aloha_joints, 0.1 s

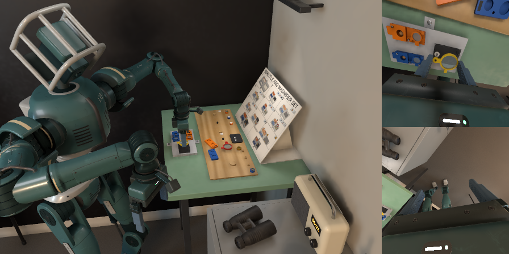R joints 111 43 -97 89 -75 98 -134, 495 -223 260, 0 0 -100, 0 -100 0, 110. L joints 93 94 -110 134 78 -78 74, 281 358 58, 0 0 -100, 53 -85 0, 59. Torso joints 465. Base. Camera 871 -718 904, -38 75 -54, 90 43 -4
[1.619, 1.633, -1.918, 2.341, 1.356, -1.357, 1.284, 0.54, 1.934, 0.746, -1.690, 1.555, -1.307, 1.702, -2.330, 1.00, 0.465, 0.000, 0.000, 0.000]

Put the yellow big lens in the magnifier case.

[1.616, 1.624, -1.919, 2.340, 1.351, -1.361, 1.284, 0.50, 1.934, 0.745, -1.690, 1.555, -1.307, 1.702, -2.331, 1.00, 0.465, 0.000, 0.000, 0.000]
